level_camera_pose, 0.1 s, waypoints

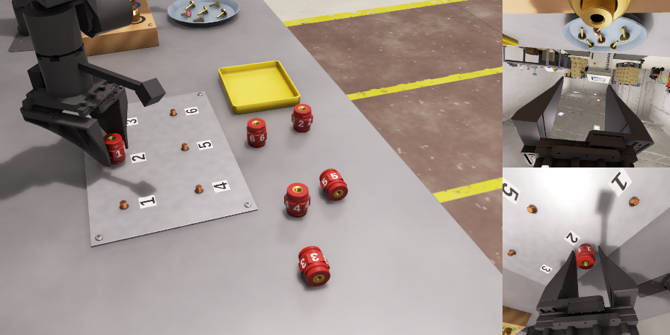R -195 410 553, 0 100 -1, -35 -1 -94, 40. L -162 328 1043, 89 46 4, -1 -7 100, 75. Camera 435, -1 63 78, 100 2 0
R451603388500600499465499406040 L460582511589546504499493600075

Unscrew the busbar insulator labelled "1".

R451603388501600500465500406040
